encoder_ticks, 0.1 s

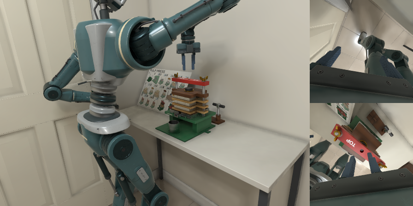R joints 122 33 -113 111 -67 77 17, 402 -113 1094, 0 -1 -100, 80 -60 0, 34. L joints -49 19 2 124 -159 76 -156, 119 270 716, -3 -11 -99, 29 -95 9, 110. Torso joints 453. Base. Camera -377 -803 1239, 59 75 -30, 77 -63 -7
3433,2423,759,3312,1287,2926,2243,34,1495,2266,2076,3462,244,2911,274,110,453,0,0,2048

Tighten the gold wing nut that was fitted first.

3419,2476,771,3328,1266,2953,2005,34,1495,2265,2076,3461,244,2910,274,110,453,0,0,2048
